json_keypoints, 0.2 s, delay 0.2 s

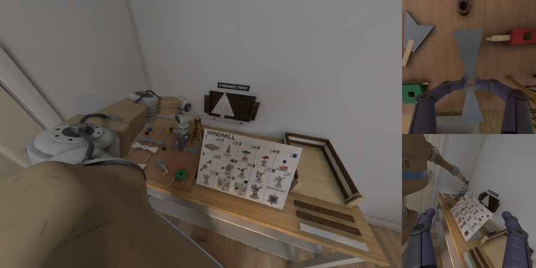R 383 -260 406, 5 100 -7, 95 -2 30, 126, tips 0 -74 146, 0 74 147. L 372 557 60, -4 8 -100, 87 50 0, 19, tips 0 20 131, 0 -15 131. Base. Head 48 41. Camera 75 62 671, 50 56 -66, 74 -67 0
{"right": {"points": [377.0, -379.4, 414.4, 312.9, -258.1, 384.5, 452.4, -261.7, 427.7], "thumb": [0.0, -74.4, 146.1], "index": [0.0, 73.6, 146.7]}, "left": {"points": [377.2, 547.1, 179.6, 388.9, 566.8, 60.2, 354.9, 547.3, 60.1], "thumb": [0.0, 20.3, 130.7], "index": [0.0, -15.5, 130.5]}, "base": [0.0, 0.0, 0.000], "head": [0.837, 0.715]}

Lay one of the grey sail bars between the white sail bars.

{"right": {"points": [376.2, -378.4, 414.9, 312.2, -257.0, 384.8, 451.7, -260.7, 428.1]}, "left": {"points": [308.8, 640.4, 206.4, 319.6, 636.5, 86.3, 298.6, 624.0, 87.3], "thumb": [0.0, 7.3, 123.3], "index": [0.0, 3.3, 119.5]}, "base": [0.0, 0.1, 0.000]}
